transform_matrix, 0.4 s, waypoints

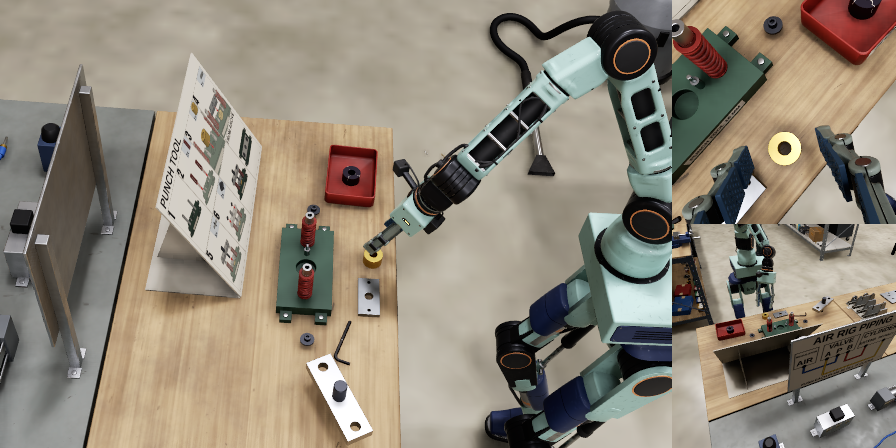R 526 -43 995, 34 -25 -91, -59 -81 0, 64. Base. Camera 739 1086 2410, -6 -63 -77, -100 0 8
matrix: 0.731 -0.592 0.339 0.526 -0.535 -0.806 -0.254 -0.043 0.424 0.004 -0.906 0.995; gripper: 0.064
base: 0.000 0.000 0.000

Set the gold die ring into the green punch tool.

matrix: 0.731 -0.586 0.349 0.535 -0.532 -0.810 -0.247 -0.043 0.428 -0.005 -0.904 0.939
